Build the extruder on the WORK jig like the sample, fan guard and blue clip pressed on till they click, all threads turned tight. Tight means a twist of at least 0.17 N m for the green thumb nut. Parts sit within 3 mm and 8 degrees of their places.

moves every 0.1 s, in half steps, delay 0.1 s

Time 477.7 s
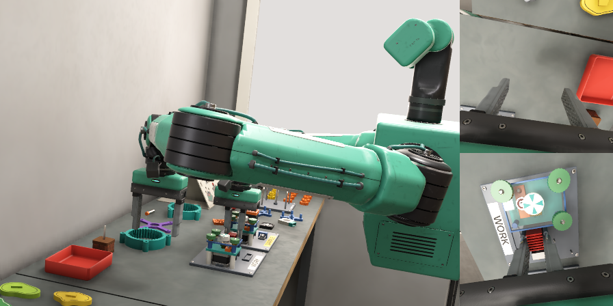C509 R515611606500600501403500525021e550560690 L471594551500600500403500525080e496530462

hold
hold
R502500500500500500510
R502500500500500500505
hold
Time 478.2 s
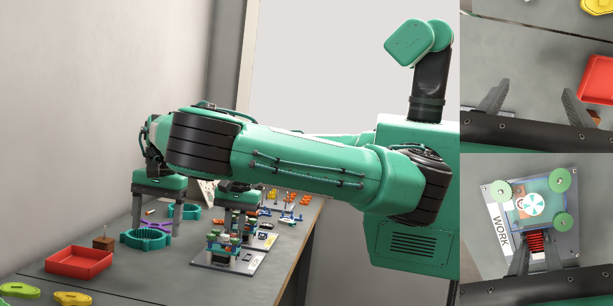C509 R515612606500600501403500525029e550561690 L471594551500600500403500525080e496530462

R502480499
R502454500
R506432512
R512418529500500500528
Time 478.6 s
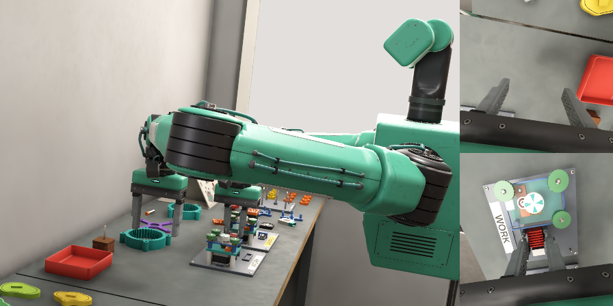C509 R515608606501600500403500525026e550559690 L471594551500600500403500525080e496530462

R523430559
R533454590
R538478610
R543492617
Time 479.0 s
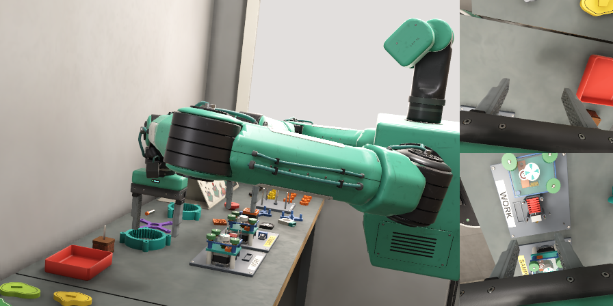C509 R519594617500600500403500525054e559552699 L471594551500600500403500525080e496530462

R542498619
R542498619e625490556
R541498616500502500500e627490546
R541500616e625490535
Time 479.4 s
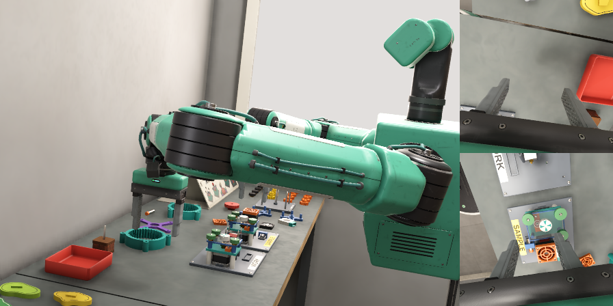C509 R528593643500600500403500525054e586550713 L471594552500600500403500525080e496530462

R539504614e616492523
R538508610
R536518603
R534528594
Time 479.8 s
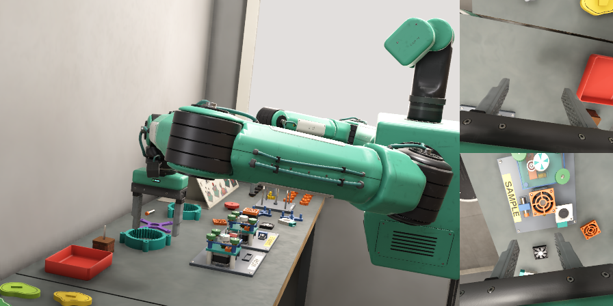C509 R537594667500600500403501525054e612548719 L471594552500600500403500525080e496530462

R528542581
R522554565
R515562542
R509564525
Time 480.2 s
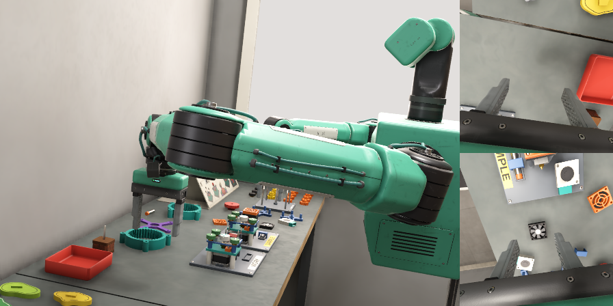C509 R543603685501600500403501526054e629548719 L471594552500600500403500525080e496530462

R504552509
R502534500
R500516498
hold
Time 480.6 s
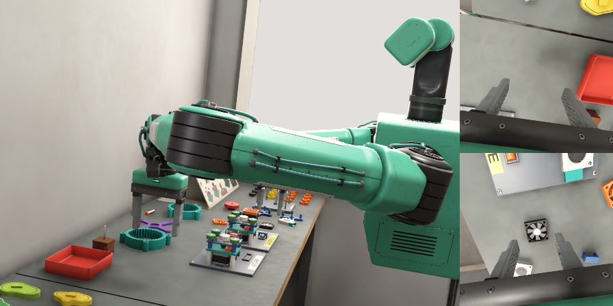C509 R544614689501600500403501525054e631549719 L471594552500600500403500525080e496530462

hold
R501518496
R500538498
R500544498
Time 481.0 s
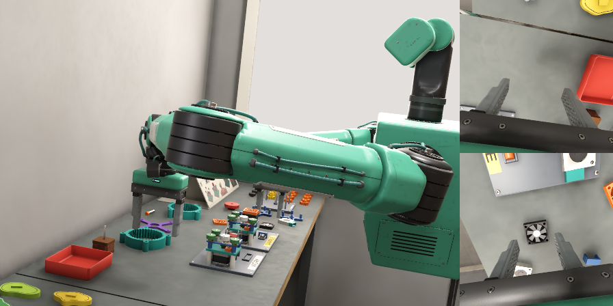C509 R544617689501600500403501526054e631549719 L471594552500600500403500525080e496530462

R500538498
R502522499
hold
hold
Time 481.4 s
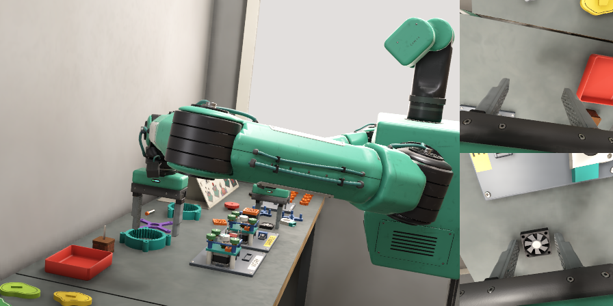C509 R544625689501600500403501525054e629551719 L471594552500600500403500525080e496530462

R500498498500500500481
R500498498
hold
hold
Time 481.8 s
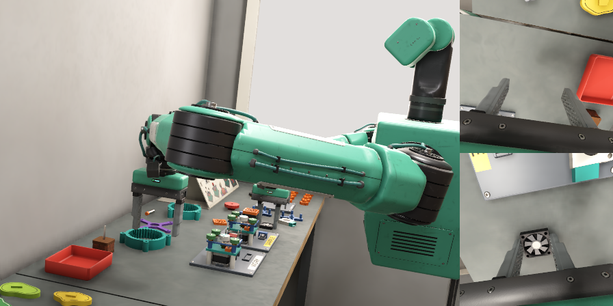C509 R544625689501600500403501525039e629551719 L471594552500600500403500525080e496530462

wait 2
R502470499
R501442496
R497418485
R493408470
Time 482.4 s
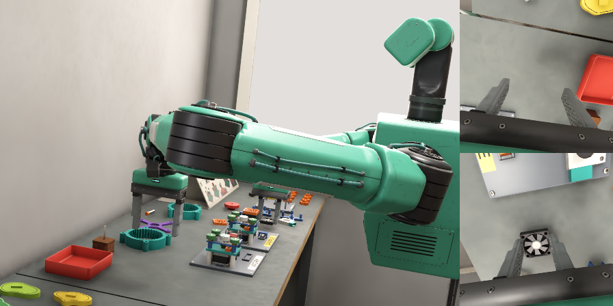C509 R544619689501600500403501526039e630550719 L471594552500600500403500525080e496530462

R484408447
R478420425e434498503
R472440409e412500500
R467454396e396500496
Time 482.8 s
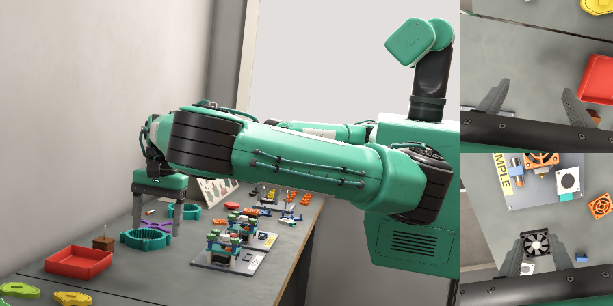C509 R541601679501600500403501526039e623549719 L471594552500600500403500525080e496530462

R465470387e383508489
R464478383e374508479
R462488380e373510472
R463494378e368508459
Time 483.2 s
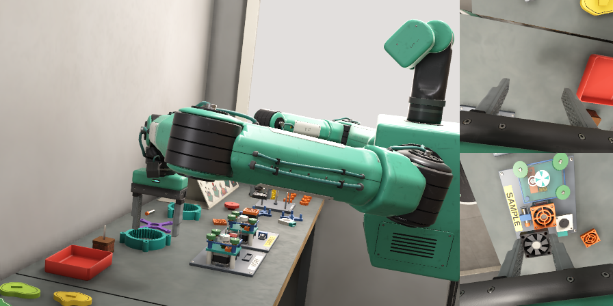C509 R532594656501600500403501526039e599550717 L471594552500600500403500525080e496530462

R461498378e368508449
R461498378
R461500378
R464504383
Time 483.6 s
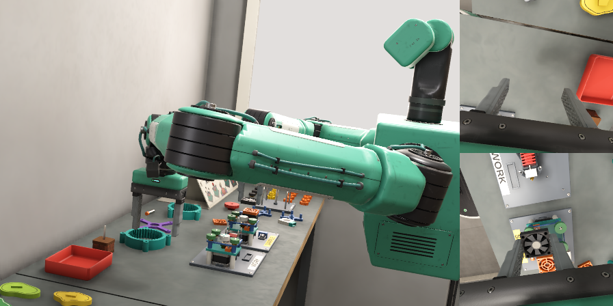C509 R523593630501600500403501526039e571551707 L471594552500600500403500525080e496530462

R468514400
R477522423
R487528450
R493528476
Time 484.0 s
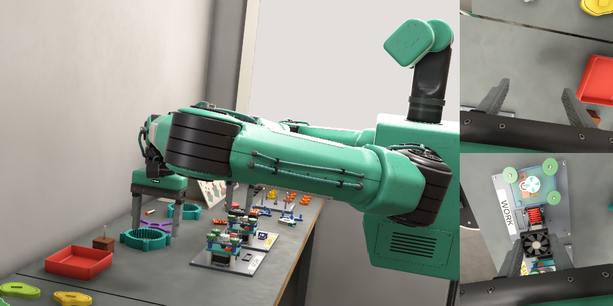C509 R516597609501600500403501526039e551553692 L471594551500600500403500525080e496530462

R498522491
R500514498
R502508500
R502506500
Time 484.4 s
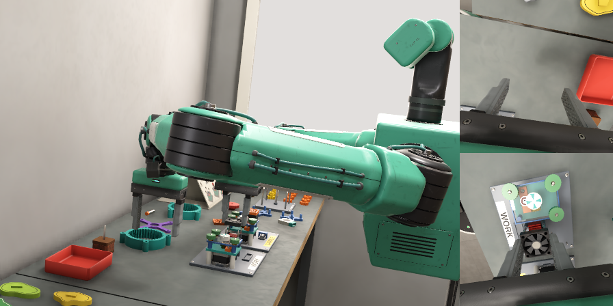C509 R514602605500600500403500526039e549556690 L471594551500600500403500525080e496530462

hold
hold
hold
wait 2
R503498503
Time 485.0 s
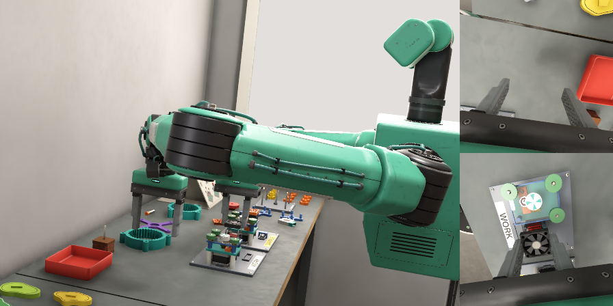C509 R514603605500600500403500526039e549557690 L471594551500600500403500525080e496530462

hold
hold
hold
R502500500
R502502500
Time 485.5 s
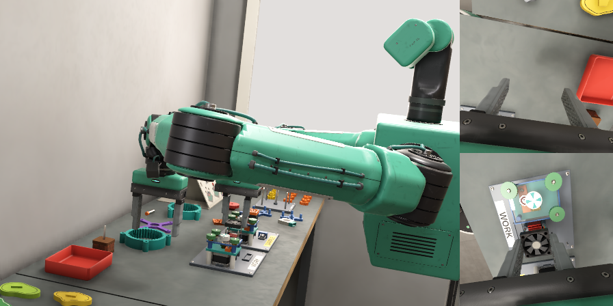C509 R515603606500600500403500526039e549557690 L471594551500600500403500525080e496530462

R502504500
R502508499
R502510499
R502510500
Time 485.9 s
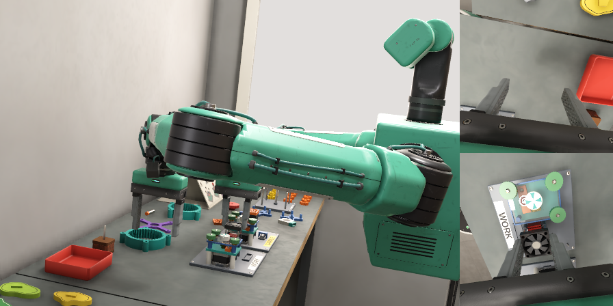C509 R515604605501600500403501526039e550558690 L471594551500600500403500525080e496530462

R502510500
R502510500
R502510499
R502510500
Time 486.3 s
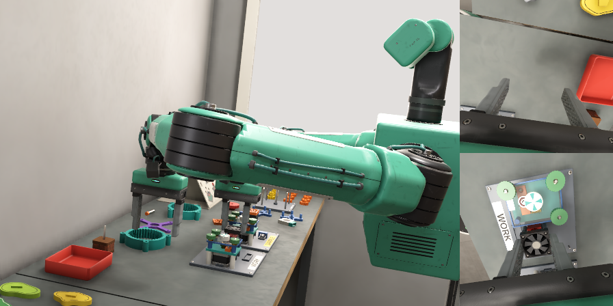C509 R515607606501600500403501526039e550559690 L471594551500600500403500525080e496530462

R502508500
hold
hold
R502498499500500500510
R502498500500500500505
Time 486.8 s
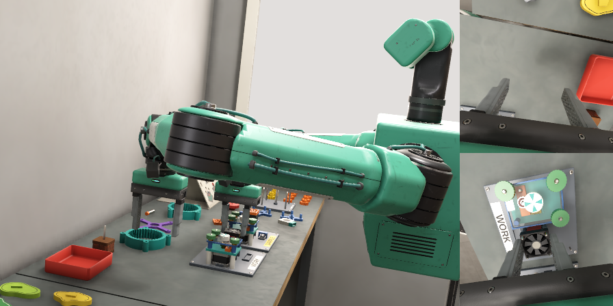C509 R515608606500600500403500526039e550560690 L471594551500600500403500525080e496530462

hold
hold
R502494499
R502474499e496484499
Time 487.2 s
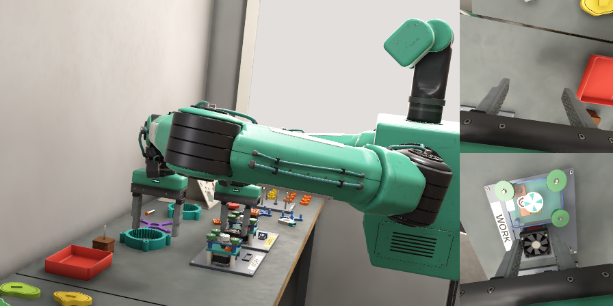C509 R515608606501600500403501526044e550560690 L471594551500600500403500525080e496530462

R501452506500500500510e498470501
R498442536500496500500e519466523
R495446573500490500500
R493466601500484500500
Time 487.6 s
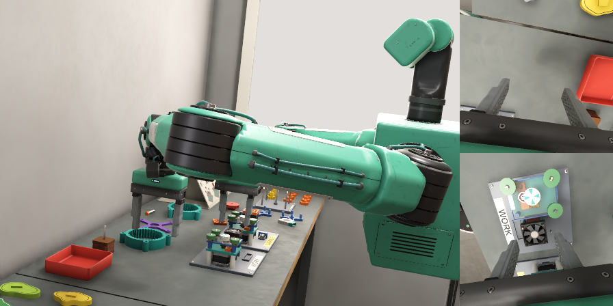C509 R514600609501600500403501525054e551555692 L471594551500600500403500525080e496530462

R489484617500482500500
R486496620500482500500
R486498622500482500500
R488498622502482500500
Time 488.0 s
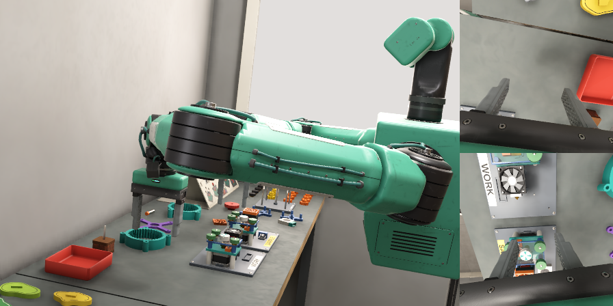C509 R512596632501600499401501512054e567552705 L471594552500600500403500525080e496530462

R488500622502482500500
R488502621502482500500
R487506616502482500500
R489514610502484500500e543494516
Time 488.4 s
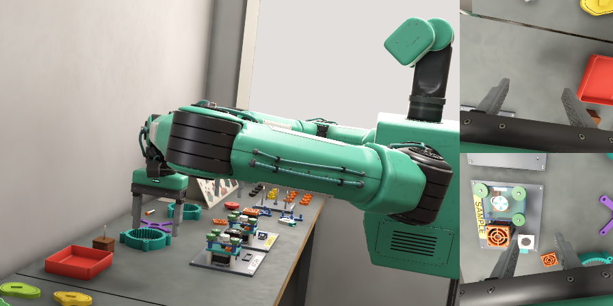C509 R510596658501600500400501499054e583552713 L471594551500600500403500525080e496530462

R489524600500484500500
R490536586500486500500
R492550568502490500500
R496560544502494500500
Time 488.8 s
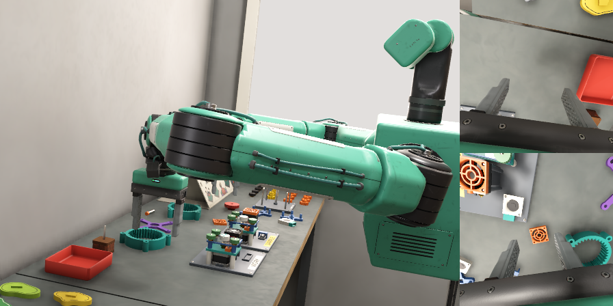C509 R508601680501600500401501488054e592552716 L471594552500600500403500525080e496530462

R499560522
R501544506
R500528500
R500512498
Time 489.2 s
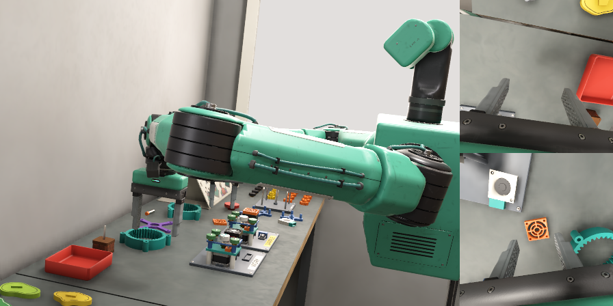C509 R507614687501600500401501485054e594555716 L471594552500600500403500525080e496530462

hold
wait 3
R501496496
hold
hold
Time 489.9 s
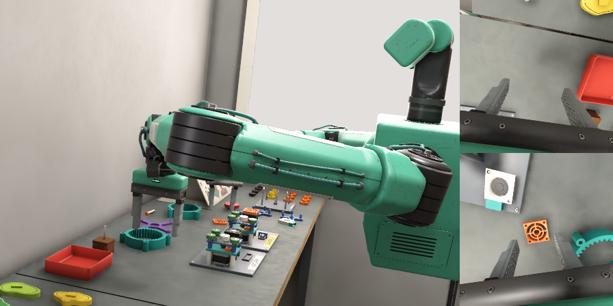C509 R507615687501600500401501485054e594556716 L471594552500600500403500525080e496530462

hold
R502518499
R501538496
R500546498
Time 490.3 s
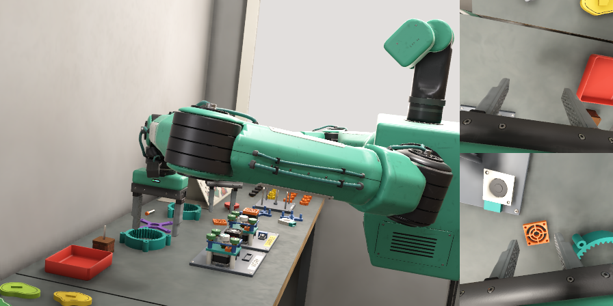C509 R507618687501600500401501485054e594556716 L471594552500600500403500525080e496530462

R500540498
R502522499
R502506499500498502500
hold
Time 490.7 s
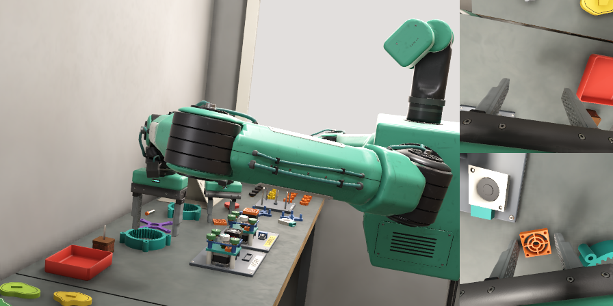C509 R507625687501600500401501485054e593559715 L471594552500600500403500525080e496530462

R502496499500500500477
hold
hold
hold
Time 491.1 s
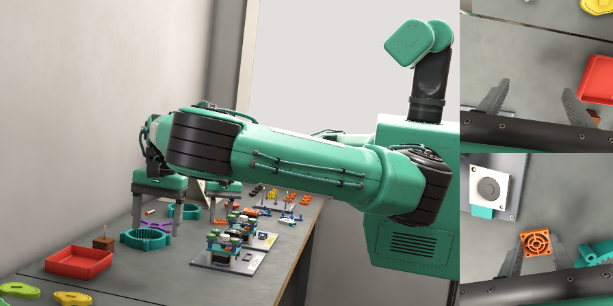C509 R507625687501600500401501484039e594559715 L471594552500600500403500525080e496530462

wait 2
R502474499
R503446497
R503422486500502500500
R504410472500504500500e488472499
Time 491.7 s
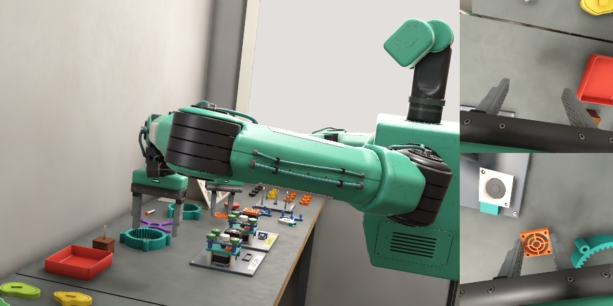C509 R507618687501600500401501484039e594558716 L471594552500600500403500525080e496530462

R507410450500506500500e482468498
R510420429500510500500e473478494
R513438411500512500500e463488489
R513452398500514500500
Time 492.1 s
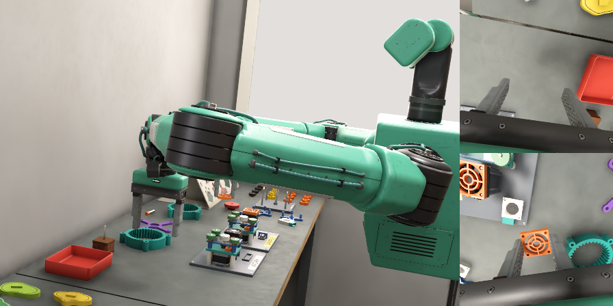C509 R508600675500600500400500490039e592552715 L471594552500600500403500525080e496530462

R515466391500516500500
R515476384500518498500
R515486382500518498500
R516492380498516500500
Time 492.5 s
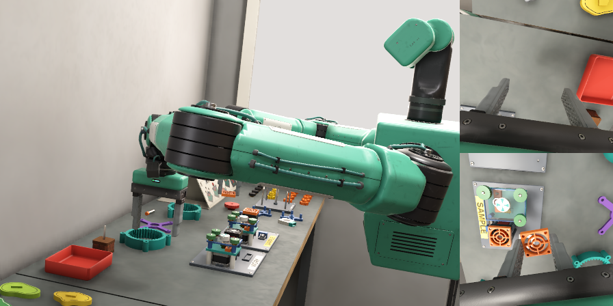C509 R510594651501600501400501503039e581551712 L471594552500600500403500525080e496530462

R516496377498518501500e424500458
R516498377498518500500e421498453
R516502380500518500500
R514506386500516500500
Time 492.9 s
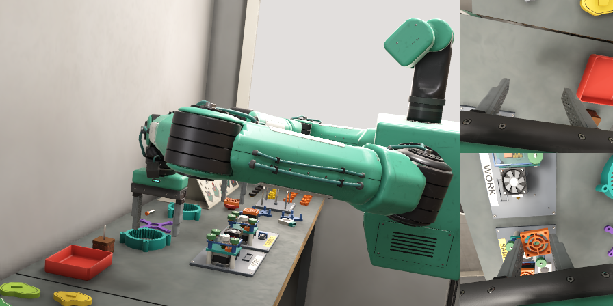C509 R513593625501600500401501515039e565551703 L471594551500600500403500525080e496530462

R514516407500514500500
R510524430498510500500
R508528457498506501500
R503526478
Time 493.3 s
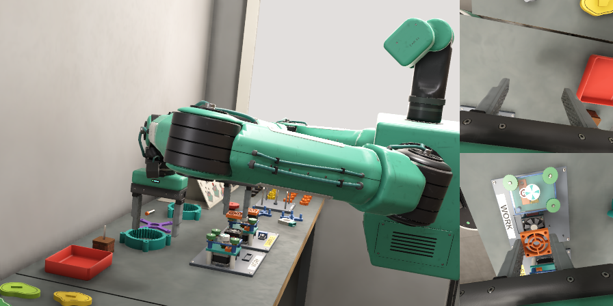C509 R515598607501600500403501524039e550553692 L471594551500600500403500525080e496530462

R502520492
R502514500
R502508500
R502504500
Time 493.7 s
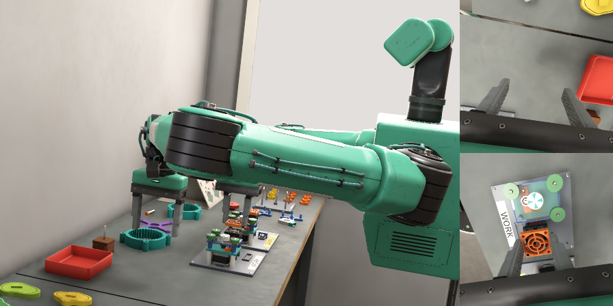C509 R515602605500600500403500525039e549556690 L471594551500600500403500525080e496530462

hold
R502500500500502500500
R502498500
R502498500500500500500
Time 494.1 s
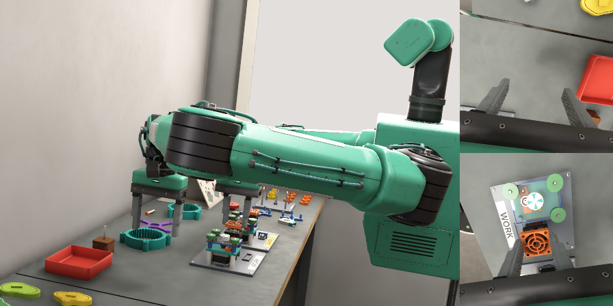C509 R515602605500600500403500526039e549556690 L471594551500600500403500525080e496530462

hold
R502500500
R502504500
R502506500
R502508500
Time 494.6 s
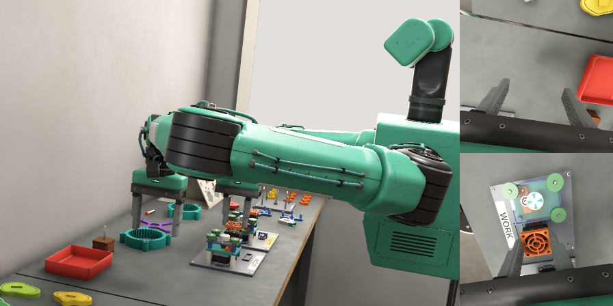C509 R515603605500600500403500525039e549556690 L471594551500600500403500525080e496530462

R502510500
R502508500
hold
hold
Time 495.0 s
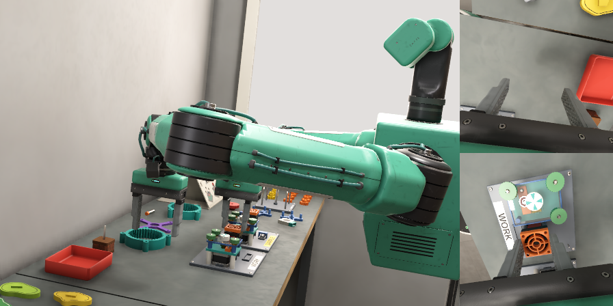C509 R515605605500600500403500525039e550558690 L471594551500600500403500525080e496530462

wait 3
R504500501
hold
hold
R504504501500500500490
R504510501
R504514501
R504520501
R504524501
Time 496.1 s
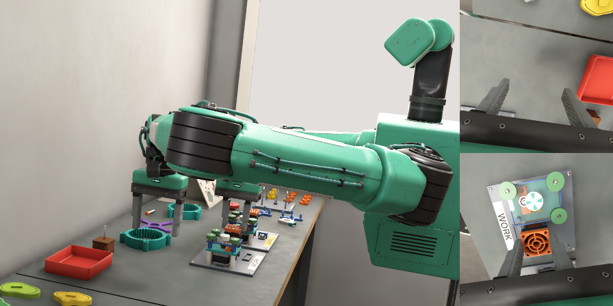C509 R515605605499600500403500525039e550558690 L471594551500600500403500525080e496530462

R504526501
R504528501
R504530501
hold
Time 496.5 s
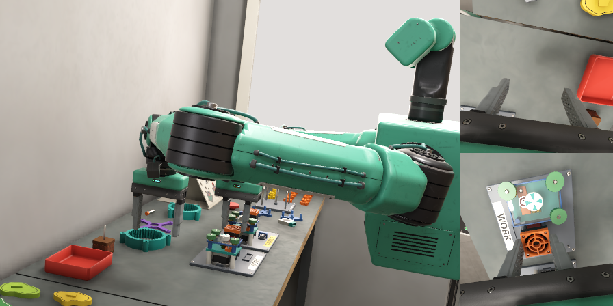C509 R515605605499600500403499525039e550558690 L471594551500600500403500525080e496530462

R504528501
R504522501
R504512501
R504504501
R504496501
